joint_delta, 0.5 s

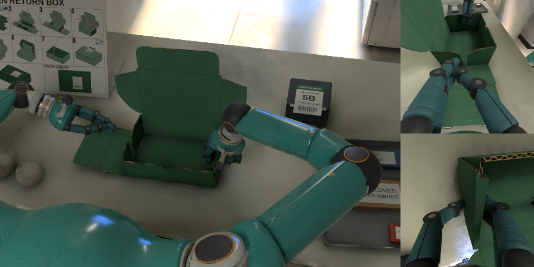R joints 98 64 -78 107 81 -60 -25, 536 -117 36, 18 26 -95, -5 97 25, 4, tips 0 -11 145, 12 9 146, -12 11 145. L joints 57 71 -35 88 136 -64 2, 523 202 88, 2 -89 -46, -100 2 -8, 0, tips 0 -24 139, 12 -23 156, -12 -22 156. Torso joints 380. Base. Camera -245 -333 1061, 63 21 -75, 25 -97 -6

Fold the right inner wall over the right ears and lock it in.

R500501500501500501500496t500519491i500487494m500485493 L476499507496528515530500t500493494i500505499m500504500 B500500500
